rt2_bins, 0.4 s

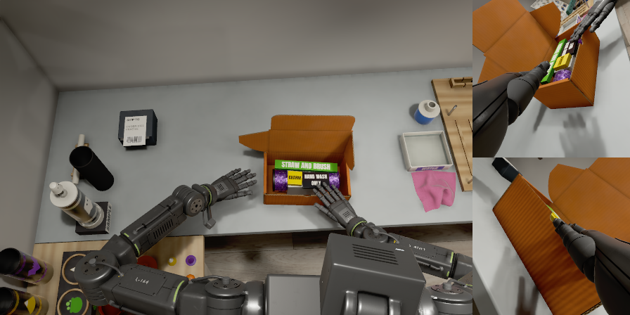R 407 -69 828, 34 23 -91, 75 52 42, 26, tips 47 87 62, 23 122 79, 3 129 85, -15 123 80, -33 104 70. L 422 226 910, 11 -18 -98, -60 77 -20, 24, tips 47 -87 63, 22 -118 85, 4 -129 85, -15 -123 80, -33 -103 72. Base. Camera -1 148 2113, 42 6 -91, 4 -100 -5

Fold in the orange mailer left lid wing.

0 128 128 128 128 128 128 185 128 128 128 127 128 128 128 127 130 128 128 128 128 128 128 171 172 146 137 148 112 182 128 128 128 128 127 127 128 128 128 128 128 128 128 128 128 128 128 128
